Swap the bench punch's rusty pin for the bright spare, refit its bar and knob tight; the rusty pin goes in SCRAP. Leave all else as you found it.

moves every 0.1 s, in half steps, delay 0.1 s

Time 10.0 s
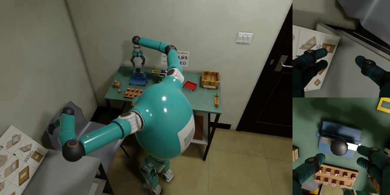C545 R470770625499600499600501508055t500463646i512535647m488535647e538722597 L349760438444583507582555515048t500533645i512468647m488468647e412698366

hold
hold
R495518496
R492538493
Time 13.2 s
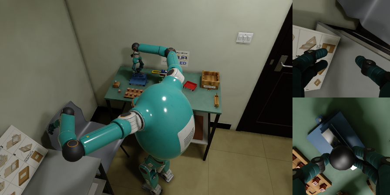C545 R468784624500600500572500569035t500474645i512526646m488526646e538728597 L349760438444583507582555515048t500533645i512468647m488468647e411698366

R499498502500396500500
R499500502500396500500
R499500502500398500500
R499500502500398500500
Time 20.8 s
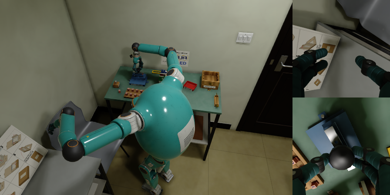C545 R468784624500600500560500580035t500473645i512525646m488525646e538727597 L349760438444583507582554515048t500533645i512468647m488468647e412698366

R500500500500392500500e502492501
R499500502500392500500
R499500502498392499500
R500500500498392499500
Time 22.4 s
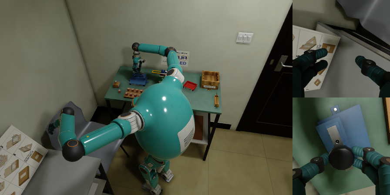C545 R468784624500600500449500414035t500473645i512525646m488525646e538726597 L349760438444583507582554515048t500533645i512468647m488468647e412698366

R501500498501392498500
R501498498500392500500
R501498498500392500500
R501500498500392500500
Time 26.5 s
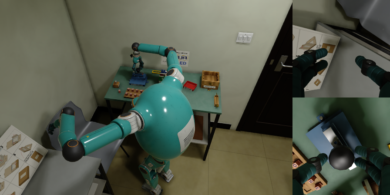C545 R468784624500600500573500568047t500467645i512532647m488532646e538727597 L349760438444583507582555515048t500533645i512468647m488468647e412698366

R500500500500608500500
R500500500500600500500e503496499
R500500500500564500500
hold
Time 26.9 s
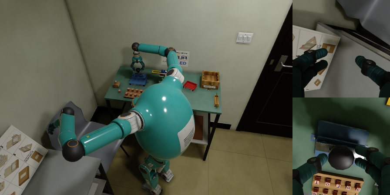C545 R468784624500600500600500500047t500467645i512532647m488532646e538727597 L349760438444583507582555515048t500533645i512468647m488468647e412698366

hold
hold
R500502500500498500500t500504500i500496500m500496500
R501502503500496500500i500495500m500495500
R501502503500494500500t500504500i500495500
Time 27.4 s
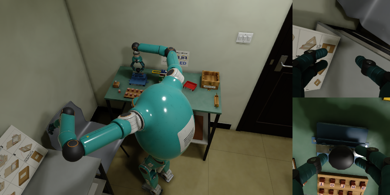C545 R468784624500600500600500496046t500468645i512531647m488531646e538727597 L349760438444583507582554515048t500533645i512468647m488468647e412698366

R500500500500492500500t500501500i500495500m500495500
R500500500500486500500t500499500i500495500m500495500
R500500500500474500500i500499500m500499500
R500500500500442500500t500510497i500493498m500494498
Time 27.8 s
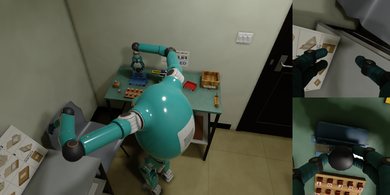C545 R468784624500600500600500503039t500470645i512526647m488526647e538727597 L349760438444583507582555515048t500533645i512468647m488468647e412698366

R500500500500410500500t500521494i500487496m500487496
R500500500500396500500t500529490i500481494m500481494
R500498500500392500500t500527490i500481494m500481494
R500498500500392500500i500480493m500480493
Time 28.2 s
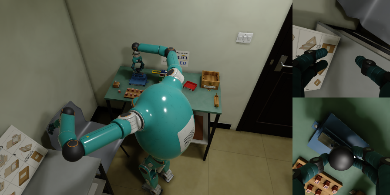C545 R468784624500600500581500558035t500472645i512525646m488525646e538727597 L349760438444583507582554515048t500533645i512468647m488468647e412698366

R502500501500392500500e502492501
R502500501500392500500
R502498501500392500500
R501498503500392500500
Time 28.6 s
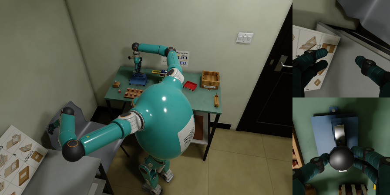C545 R468784624500600500523500597035t500473645i512525646m488525646e538726597 L349760438444583507582555515048t500533645i512468647m488468647e412698366

R501500503500392500500
R501500503500392500500
R499498502501392498500
R499498502501392498500e498492499
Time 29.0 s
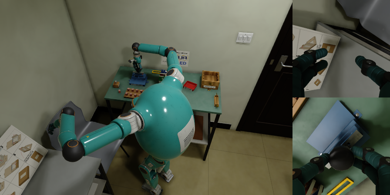C545 R468784624500600500437500578035t500473645i512524646m488525646e538727597 L349760438444583507582555515048t500533645i512468647m488468647e412698366

R499500502498392499500
R499498502498392499500
R499498502500392500500
R499498502500392500500
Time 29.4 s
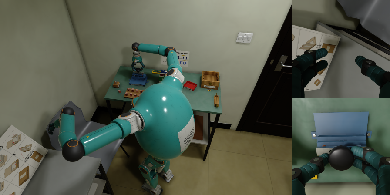C545 R468784624500600500402500518035t500473645i512524646m488525646e538726597 L349760438444583507582555515048t500533645i512468647m488468647e412698366

R499498502500392500500
R499498502500392500500e500494500
R499498502500392500500
R500498500500392500500
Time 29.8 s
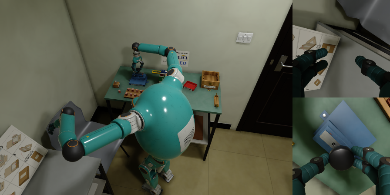C545 R468784624500600500426500433035t500473645i512525646m488525646e538726597 L349760438444583507582555515048t500533645i512468647m488468647e412698366

R500498500500392500500
R500498500500392500500
R500498500500392500500
R500498500500392500500e500492500
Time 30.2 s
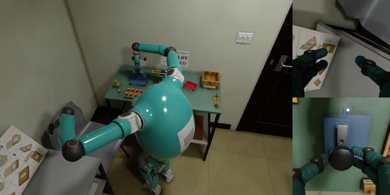C545 R468784624500600500498500400035t500473645i512524646m488525646e538726597 L349760438444583507582555515048t500533645i512468647m488468647e412698366

R500498500500392500500
R500498500500392500500
R500498500500400500500
R500498500500436500500
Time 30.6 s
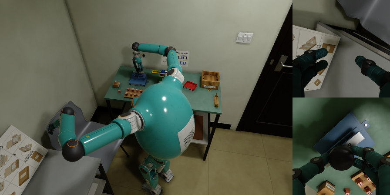C545 R468784624500600500571500430035t500473645i512524646m488525646e538725597 L349760438444583507582555515048t500533645i512468647m488468647e412698366

hold
hold
hold
R500500500500502500500t500514496i500490497m500490497
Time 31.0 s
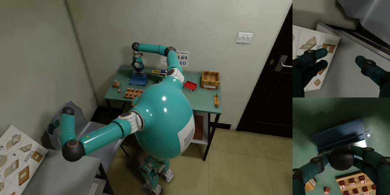C545 R468784624500600500588500453035t500473645i512524646m488525646e538725597 L349760438444583507582554515048t500533645i512468647m488468647e412698366

R500500500500506500500t500499500i500499500m500499500
R500498500500514500500t500498500i500501500m500501500
R500500500500528500500t500497500i500503500m500502500
R500500500500562500500t500497500i500504500m500503500
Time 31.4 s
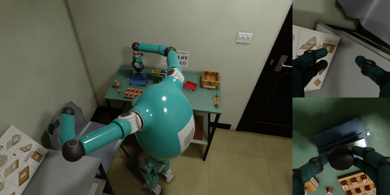C545 R468783624500600500584500446039t500470645i512526646m488527646e538725597 L349760438444583507582555515048t500533645i512468647m488468647e412698366

R500500500500592500500m500503500
R500500500502604501500t500499500e502494501
R500500500502608501500i500503500m500503500
R500500500500608500500t500499500
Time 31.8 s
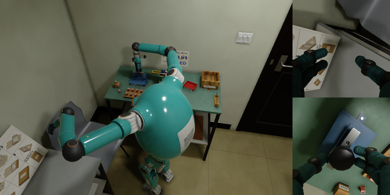C545 R468784624500600500531501405044t500468645i512529646m488530646e538725597 L349760438444583507582554515048t500533645i512468647m488468647e411698366

R501500498500608500500
R500500500500608500500
R500500500500608500500
R500500500500608500500e500496500
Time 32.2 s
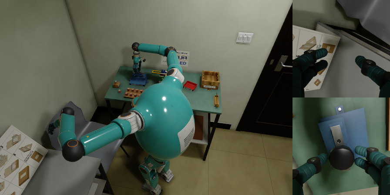C545 R468784624500600500452500412047t500467645i512531646m488531646e538726597 L349760438444583507582554515048t500533645i512468647m488468647e412698366

R500500500500608500500
R500498500500608500500
R500500500500608500500
R500500500502608501500
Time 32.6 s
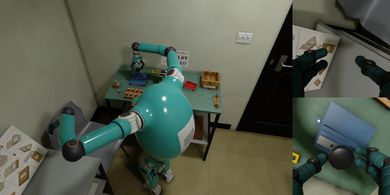C545 R468783624500600500403500475047t500467645i512531646m488531646e538726597 L349760438444583507582555515048t500533645i512468647m488468647e412698366

R500500500502608501500e502496501
R500500500500608500500
R500500500499608502500
R500500500499608502500
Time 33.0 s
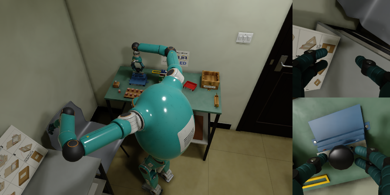C545 R468784624500600500415500553047t500467645i512531646m488532646e538726597 L349760438444583507582555515048t500533645i512468647m488468647e412698366

R500500500500608500500
R500500500500608500500
R500500500500608500500e500496500
R500500500500608500500
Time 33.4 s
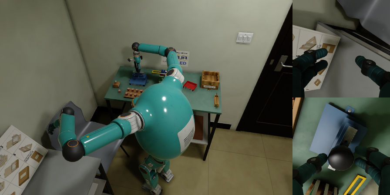C545 R468784624500600500471500596047t500467645i512531646m488532646e538727597 L349760438444583507582555515048t500533645i512468647m488468647e412698366

R500498500500608500500
R500502500500608500500
R500500500502608501500
R500500500500608500500e500496500
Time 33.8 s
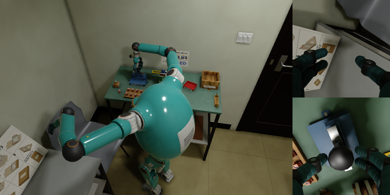C545 R468784624500600500558500581047t500467645i512531646m488532646e538727597 L349760438444583507582554515048t500533645i512468647m488468647e412698366

R500498500500608500500
R500498500500608500500
R500502500500600500500
R500500500500564500500
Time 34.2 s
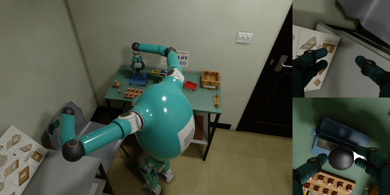C545 R468784624500600500599500514047t500467645i512531646m488532646e538727597 L349760438444583507582554515048t500533645i512468647m488468647e412698366

hold
R500500500
hold
Rt500503500i500496500m500496500
R500500500500498500500t500504500
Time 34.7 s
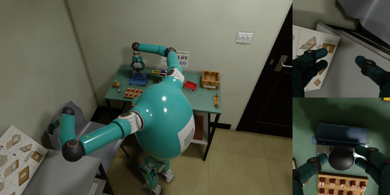C545 R468783624500600500600500495047t500467645i512531646m488532646e538727597 L349760438444583507582554515048t500533645i512468647m488468647e412698366

R500500500500496500500i500495500m500495500
R500500500500494500500t500504500i500496500m500496500
R500500500500492500500t500499500i500496500m500496500
R500500500500486500500i500496500m500499500
